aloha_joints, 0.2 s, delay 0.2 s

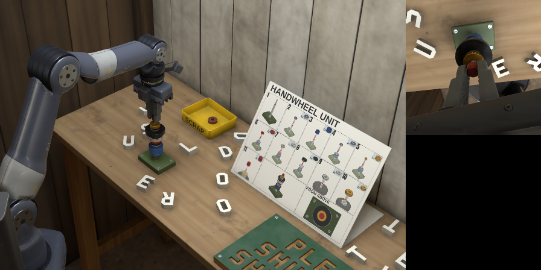R joints 44 38 64 1 78 0, 438 -363 1000, 1 1 -100, -69 -72 -1, 15. Torso joints 458. Base. Camera -1140 -375 2153, 79 -6 -61, -8 -100 0
[0.769, 0.660, 1.110, 0.011, 1.370, -0.005, 0.13, 0.458, 0.000, 0.000, 0.000]

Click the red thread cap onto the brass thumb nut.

[0.770, 0.674, 1.129, 0.011, 1.337, -0.006, 0.00, 0.458, 0.000, 0.000, 0.000]
